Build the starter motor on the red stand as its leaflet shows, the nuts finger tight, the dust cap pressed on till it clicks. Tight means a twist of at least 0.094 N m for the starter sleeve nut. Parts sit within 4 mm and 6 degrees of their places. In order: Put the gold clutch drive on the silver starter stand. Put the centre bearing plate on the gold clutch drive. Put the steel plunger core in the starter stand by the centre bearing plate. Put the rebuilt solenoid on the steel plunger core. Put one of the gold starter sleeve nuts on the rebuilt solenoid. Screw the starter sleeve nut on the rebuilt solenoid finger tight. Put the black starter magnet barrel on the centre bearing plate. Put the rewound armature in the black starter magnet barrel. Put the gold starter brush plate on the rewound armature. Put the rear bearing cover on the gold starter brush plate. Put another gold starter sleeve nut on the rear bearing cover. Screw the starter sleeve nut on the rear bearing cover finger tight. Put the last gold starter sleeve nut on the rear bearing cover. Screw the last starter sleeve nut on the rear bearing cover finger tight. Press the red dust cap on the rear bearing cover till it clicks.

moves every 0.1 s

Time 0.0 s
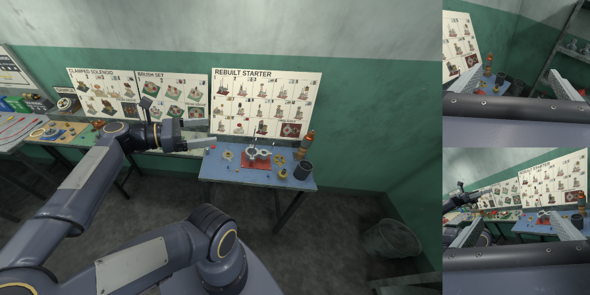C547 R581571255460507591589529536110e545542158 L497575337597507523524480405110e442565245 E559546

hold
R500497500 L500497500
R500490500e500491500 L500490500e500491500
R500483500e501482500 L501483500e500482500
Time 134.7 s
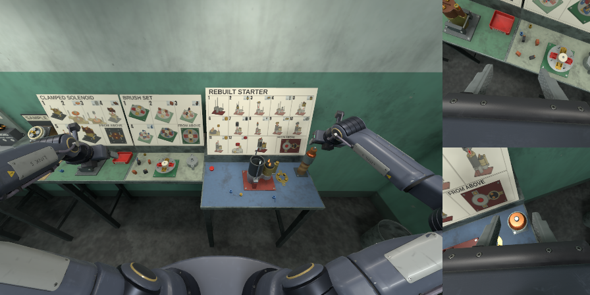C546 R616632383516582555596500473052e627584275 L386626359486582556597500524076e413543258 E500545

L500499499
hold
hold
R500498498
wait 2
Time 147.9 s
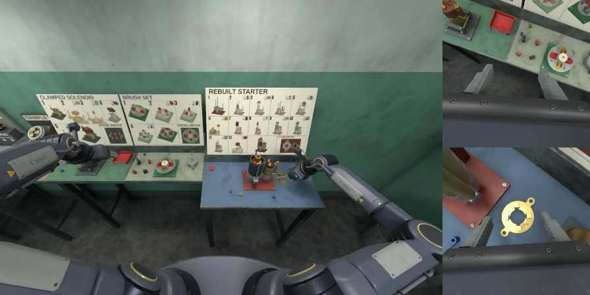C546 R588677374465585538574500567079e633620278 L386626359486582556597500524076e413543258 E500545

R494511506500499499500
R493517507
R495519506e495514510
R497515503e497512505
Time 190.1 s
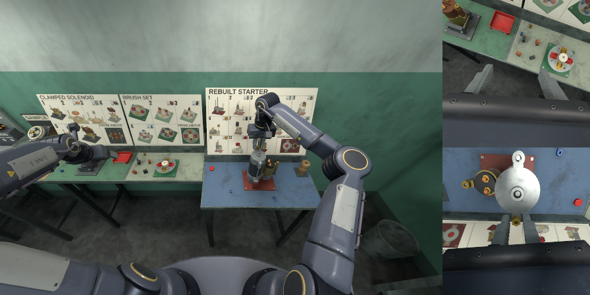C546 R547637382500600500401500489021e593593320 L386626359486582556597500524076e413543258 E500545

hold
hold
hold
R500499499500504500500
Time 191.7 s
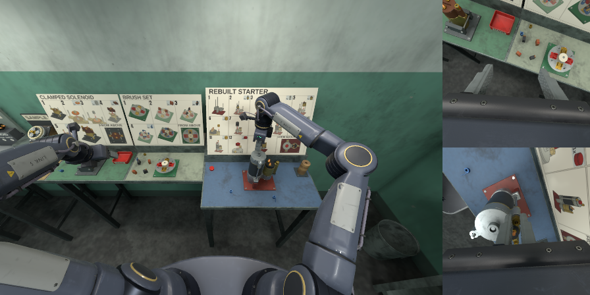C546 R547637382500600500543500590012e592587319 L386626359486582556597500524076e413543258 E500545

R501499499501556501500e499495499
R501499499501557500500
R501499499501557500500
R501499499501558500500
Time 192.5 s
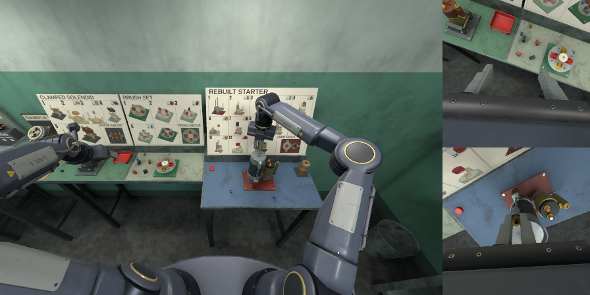C546 R547637382500600500589500454012e590581317 L386626359486582556597500524076e413543258 E500545

R501499499501557500500
R501499499501557500500
R501499499500556500500
R501499499500556500500e496495499
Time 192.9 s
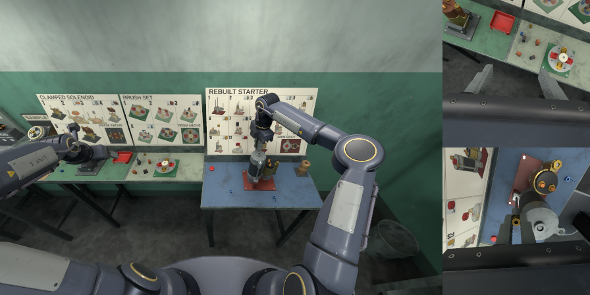C546 R547637382500600500529500404012e589577316 L386626359486582556597500524076e413543258 E500545

R501499499501557500500
R501498499501553500510
R501498499500534500509
R501498499500515500500
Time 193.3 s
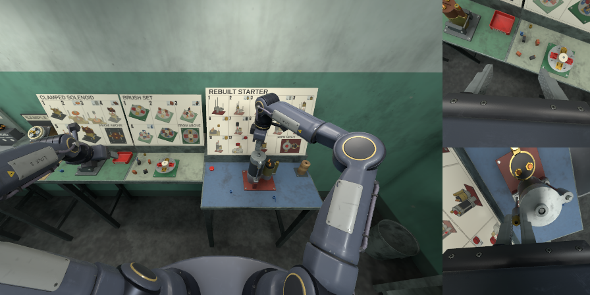C546 R547637382500600500464500407012e587575315 L386626359486582556597500524076e413543258 E500545

hold
hold
hold
hold
hold
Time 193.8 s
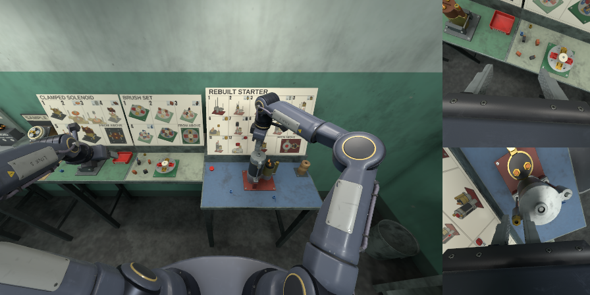C546 R547637382500600500459500409021e587575315 L386626359486582556597500524076e413543258 E500545

R501500499500477500500
R501500499500455500500
R501500499500444500500
R500499499500443500500
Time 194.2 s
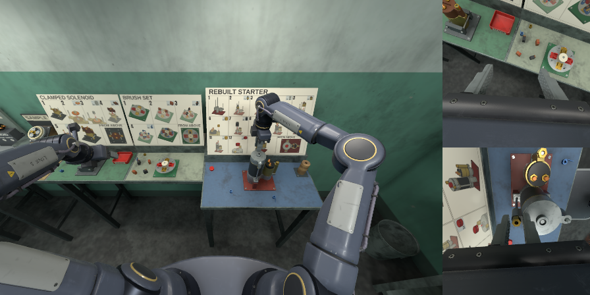C546 R547637382500600500508500400021e588577315 L386626359486582556597500524076e413543258 E500545

R500499499500443500500e505512504
R500499499500444500500
R500500499500443500500
R500499499500444499500
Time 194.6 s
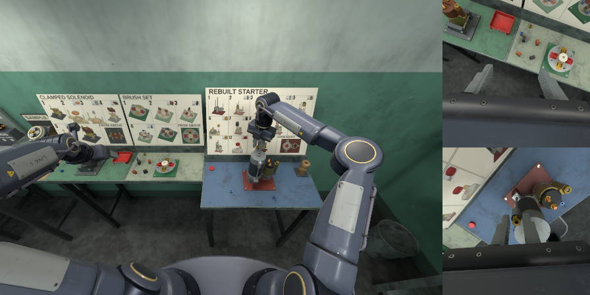C546 R547637382500600500577500436021e590580316 L386626359486582556597500524076e413543258 E500545

R501500498500443499500
R500500499500443500500
R501500499500444500500
R500499499500444500500e502511505
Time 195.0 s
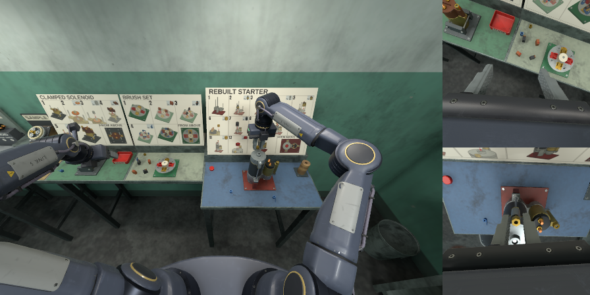C546 R547637382500600500599500511021e591583317 L386626359486582556597500524076e413543258 E500545

R500499499500442500500
R501500499499443500500
R501499499500443499500
R500499499500443499500
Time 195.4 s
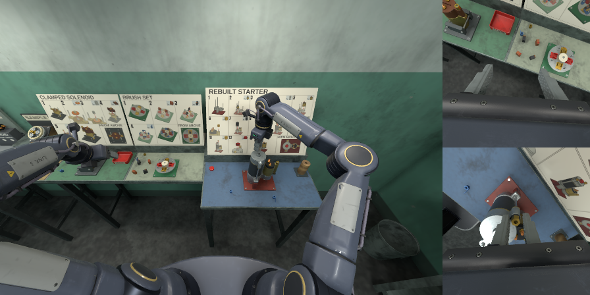C546 R547637382500600500561500579021e592587318 L386626359486582556597500524076e413543258 E500545

R500500498500442500500
R500500498499443500500
R501499499500443500500e501509503
R500499499500443500500
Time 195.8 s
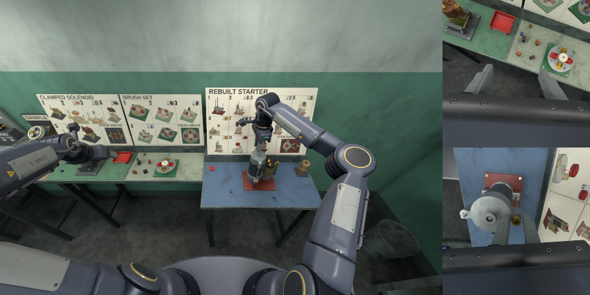C546 R547637382500600500474500597021e593589319 L386626359486582556597500524076e413543258 E500545

R501500499500443500500
R500499499500443499500
R500499499500443499500
R500499499500444500500
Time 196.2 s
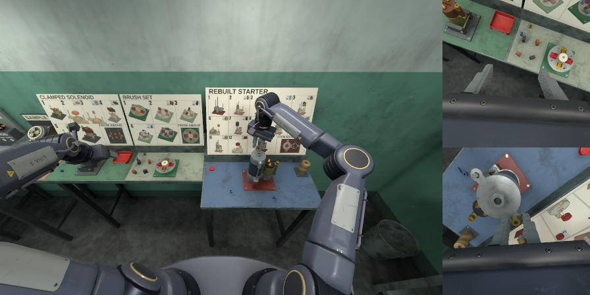C546 R547637382500600500413500548021e593591320 L386626359486582556597500524076e413543258 E500545

R501500499499444500500e500509503
R501500499499446500500
R500500499500465500500
hold
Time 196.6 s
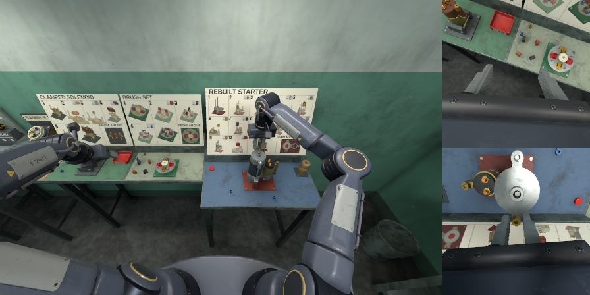C546 R547637382500600500400499492021e593594321 L386626359486582556597500524076e413543258 E500545

hold
R501499499500500500479
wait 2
R500499499
hold
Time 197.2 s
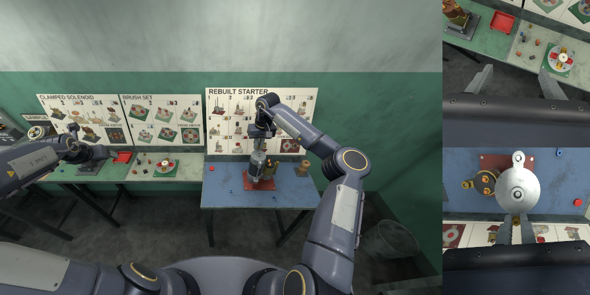C546 R547637382500600500401500490012e593594321 L386626359486582556597500524076e413543258 E500545

hold
R500499499500504500500
R500499499500522500500
R500499499500543500500
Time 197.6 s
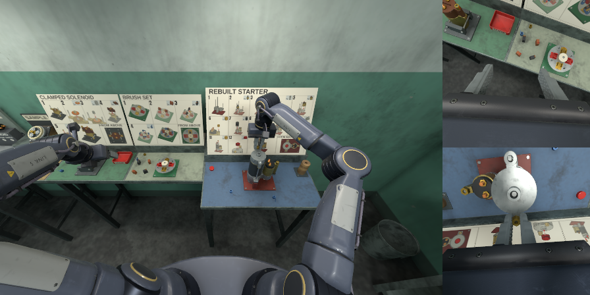C546 R547637382500600500400500509012e593593320 L386626359486582556597500524076e413543258 E500545

R501499499500554500500
R501499499501557500500e500497499
R501499499501556500500
R501499499500556500500
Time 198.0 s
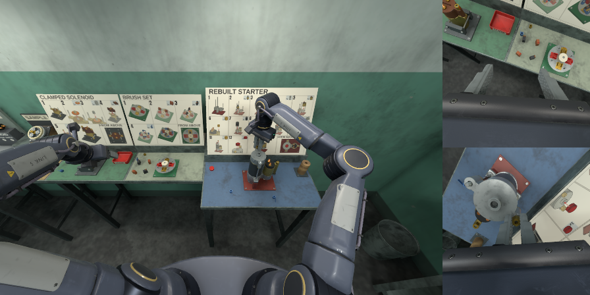C546 R547637382500600500430500571012e593591320 L386626359486582556597500524076e413543258 E500545

R501499499500557500500
R501499499501557500500
R501499499501558500500
R501499499501557500500e499496499
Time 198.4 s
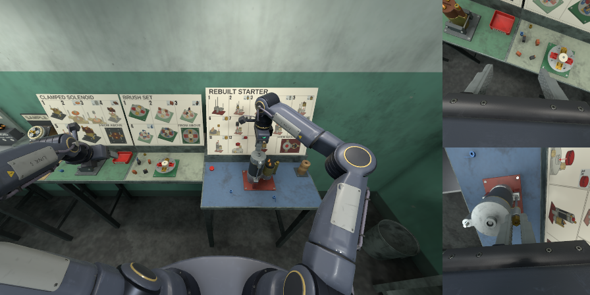C546 R547637382500600500513500599012e592588319 L386626359486582556597500524076e413543258 E500545

R501499499501556500500
R501499499501557500500
R501499499501557500500
R501499499501557500500
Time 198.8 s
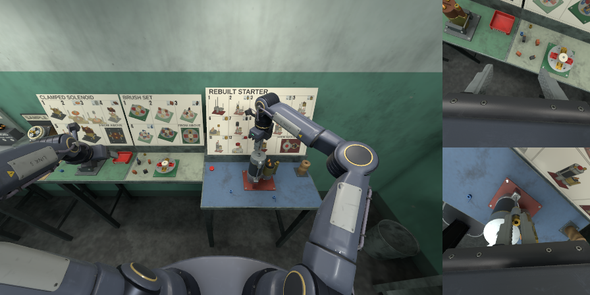C546 R547637382500600500581500559012e592586318 L386626359486582556597500524076e413543258 E500545

R501499499501557500500
R501499499501557500500
R501499499501557500500e498495499
R501499499501557500500
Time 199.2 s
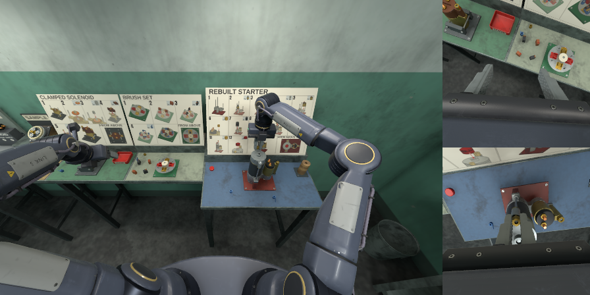C546 R547637382500600500598500483012e591583317 L386626359486582556597500524076e413543258 E500545

R501499499501558500500
R501499499501556500500
R501499499501557500500
R501499499501558500500
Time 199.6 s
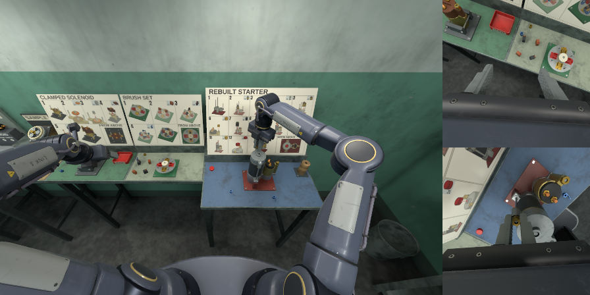C546 R547637382500600500556500417012e590580316 L386626359486582556597500524076e413543258 E500545

R501499499500557500500
R501499499500556500500e496495499
R501499499501557500500
R501498499501554500510
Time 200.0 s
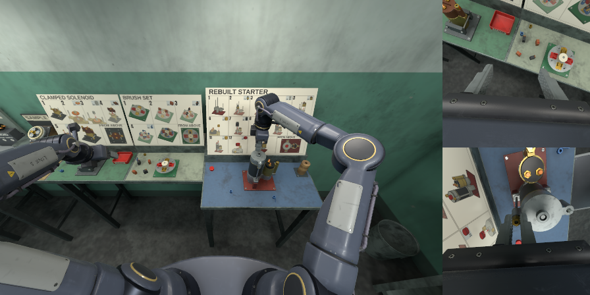C546 R547637382500600500489500401012e588577315 L386626359486582556597500524076e413543258 E500545

R501498499501535500509
hold
hold
R500500499500500500500
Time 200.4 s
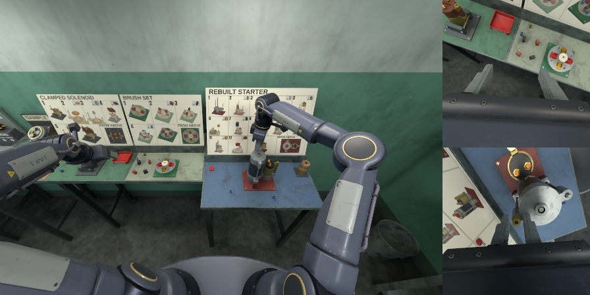C546 R547637382500600500459500409021e587575315 L386626359486582556597500524076e413543258 E500545

hold
hold
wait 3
R501499499500477500500
R501499499500455500500
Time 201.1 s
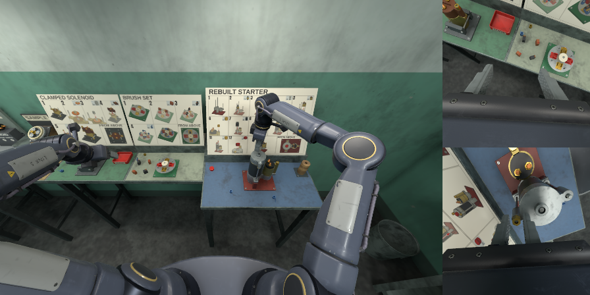C546 R547637382500600500461500408021e587575315 L386626359486582556597500524076e413543258 E500545

R501500499500445500500
R500500499500443500500e505512504
R500499499499442500500
R501499499499443499500
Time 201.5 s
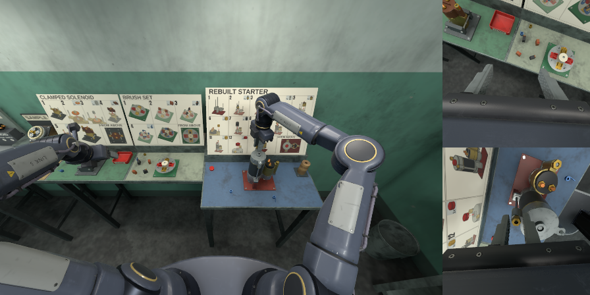C546 R547637382500600500547500412021e590579316 L386626359486582556597500524076e413543258 E500545

R500499499500444500500
R500500498500443500500
R501500499500444500500
R500500499500444500500e503510504
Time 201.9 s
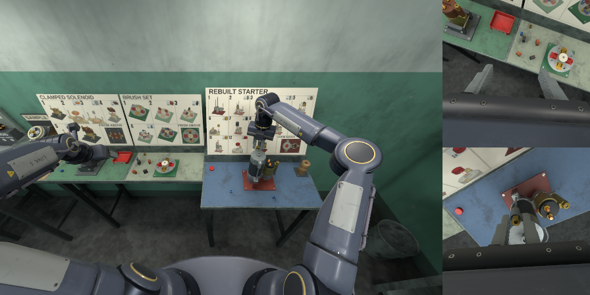C546 R547637382500600500596500472021e591582317 L386626359486582556597500524076e413543258 E500545

R501499499500444500500
R500499499500442500500
R500500499500444500500
R500500499500443500500
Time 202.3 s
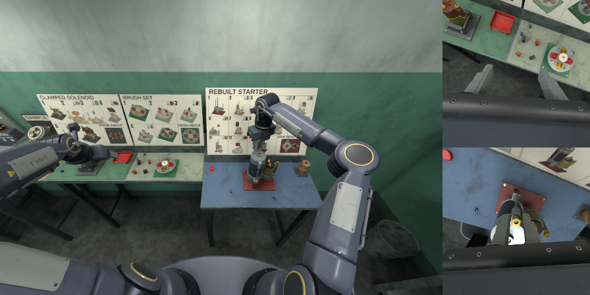C546 R547637382500600500587500550021e592585318 L386626359486582556597500524076e413543258 E500545

R501499499500443500500e502510503
R501499499500444500500
R501500499500443499500
R500499498500443499500
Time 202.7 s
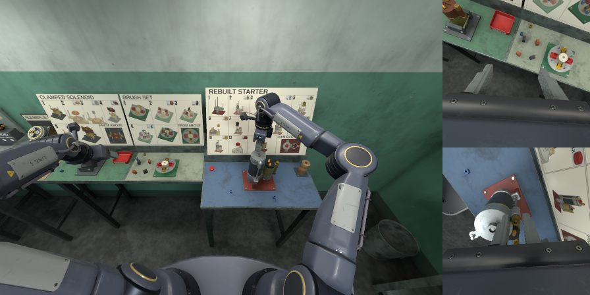C546 R547637382500600500524500597021e593588319 L386626359486582556597500524076e413543258 E500545

R500499498500443500500
R500499499499443500500
R501500499499443500500e499508504
R500500499500443500500
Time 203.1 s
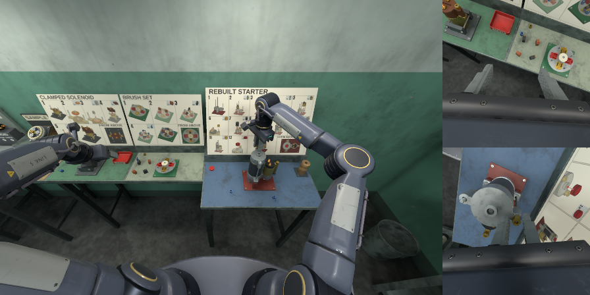C546 R547637382500600500446500584021e593591320 L386626359486582556597500524076e413543258 E500545

R500500499500444500500
R500499499500443500500
R500499499500443500500e500509503
R501499499500447499500
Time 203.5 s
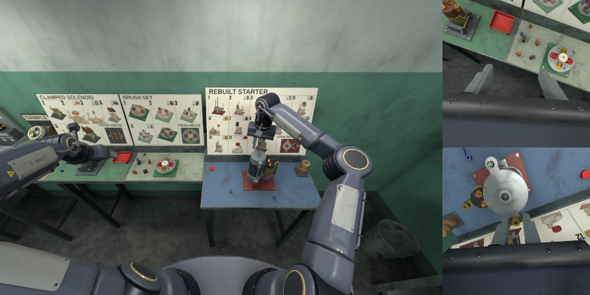C546 R547637382499600500402499521021e593593320 L386626359486582556597500524076e413543258 E500545

R501500499500465499500
R500499499500485500500
hold
R500499499500500500479
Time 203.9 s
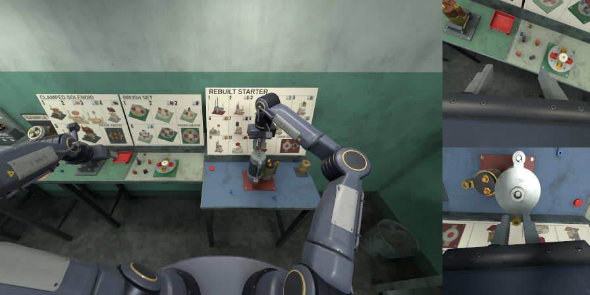C546 R547637382500600500401500489021e593594321 L386626359486582556597500524076e413543258 E500545

hold
hold
hold
R500499499500504500500
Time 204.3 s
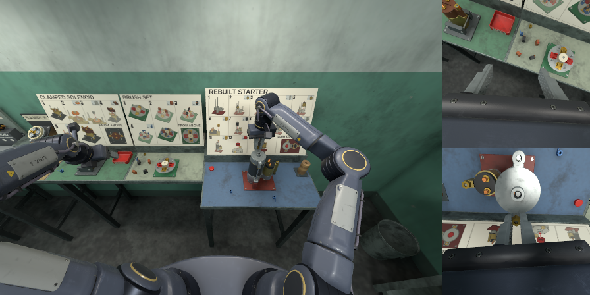C546 R547637382500600500401500489012e593594321 L386626359486582556597500524076e413543258 E500545

R500499499500523500500
R501499499501543500500
R501499499501555500500
R501499499501556500500
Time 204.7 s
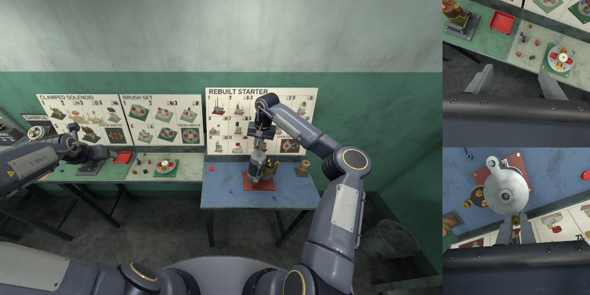C546 R547637382500600500404500529012e593592320 L386626359486582556597500524076e413543258 E500545

R500499499501557501500
R500499499501556501500e500498499
R500499499501557500500
R501499499501557500500
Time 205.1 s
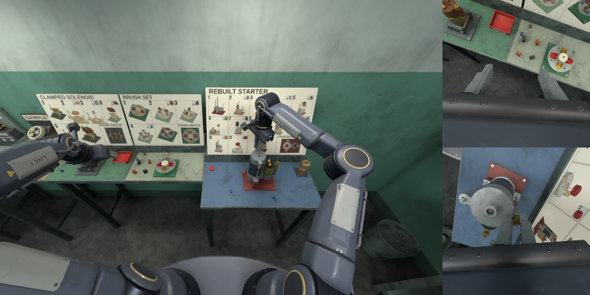C546 R547637382500600500464500593012e593590320 L386626359486582556597500524076e413543258 E500545

R501499499501557501500
R501499499501557501500
R501499499501557500500
R501499499500556500500e498496500
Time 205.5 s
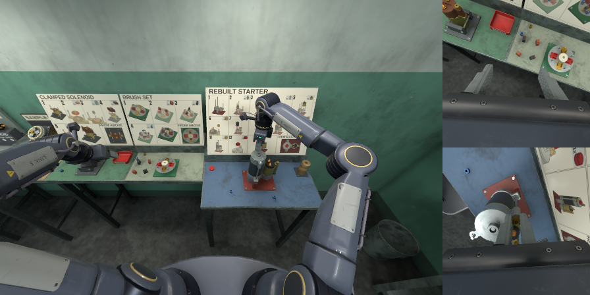C546 R547637382500600500533500594012e592587319 L386626359486582556597500524076e413543258 E500545

R501499499501556500500
R501499499501558500500
R501499499501558500500
R501499499501557500500
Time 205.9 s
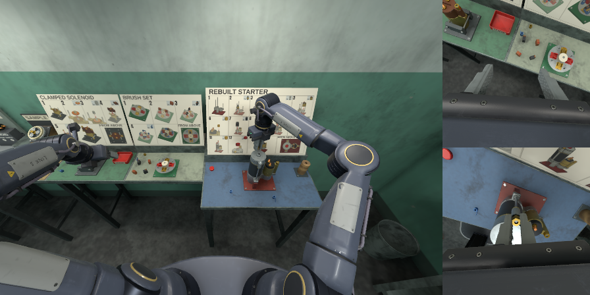C546 R547637382500600500595500532012e592585318 L386626359486582556597500524076e413543258 E500545

R501499499500556500500
R501499499500556500500e497495499
R501499499501556500500
R501499499501557500500
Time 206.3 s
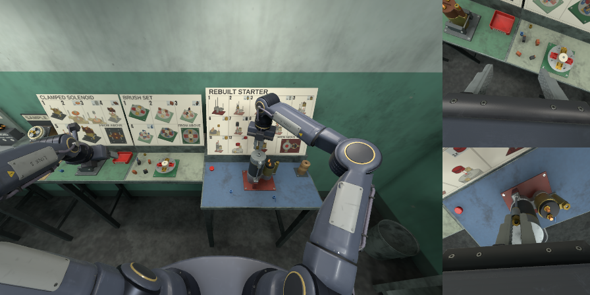C546 R547637382500600500589500455012e591582317 L386626359486582556597500524076e413543258 E500545

R501499499500558500500
R501499499500558500500
R501499499500556500500
R501499499500557500500e496495499
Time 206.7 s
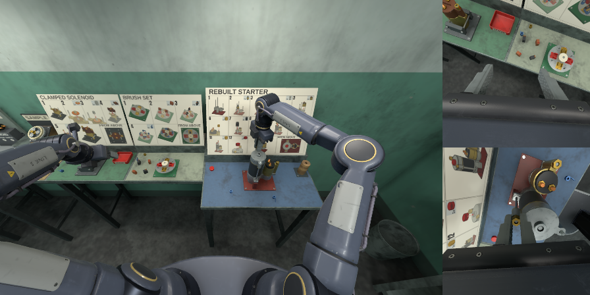C546 R547637382500600500528500404012e589578316 L386626359486582556597500524076e413543258 E500545

R501499499501556500500
R501499499501553500510
R501499499500534500509
R501499499500514500500
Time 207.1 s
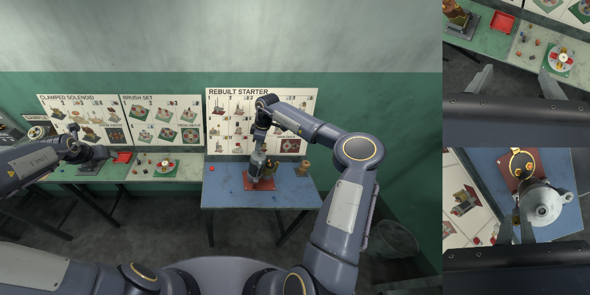C546 R547637382500600500461500408016e588576315 L386626359486582556597500524076e413543258 E500545

hold
hold
hold
R500499499500478500500
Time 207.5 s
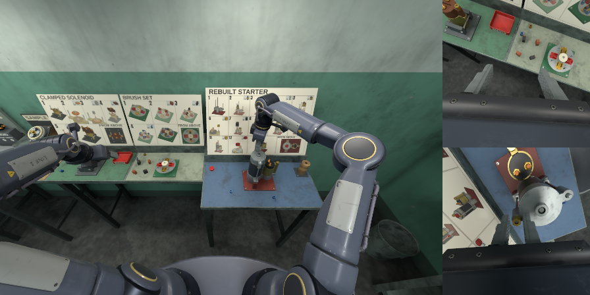C546 R547637382500600500462500408021e588576315 L386626359486582556597500524076e413543258 E500545

R500499499500455500500
R501500499500445500500
R501500499500444500500
R501499499500442500500e505512504
